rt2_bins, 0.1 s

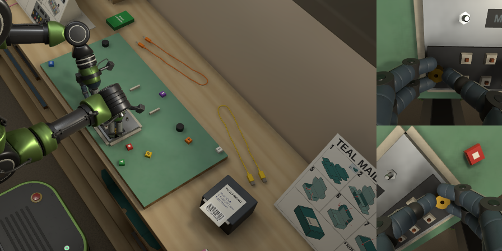R 403 -128 58, 0 0 -100, -57 -82 0, 4, tips 0 -11 144, 12 6 146, -12 13 147. L 400 19 57, 0 0 -100, -8 -100 0, 5, tips 0 11 144, 12 -11 146, -12 -10 146. Base. Camera -6 -851 1215, 42 42 -80, 80 -60 10

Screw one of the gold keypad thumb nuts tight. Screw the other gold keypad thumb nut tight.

0 128 128 128 128 128 128 255 128 128 128 128 128 128 128 128 128 128 128 128 129 128 110 255 128 128 128 128 128 128 128 128 128 128 128 128
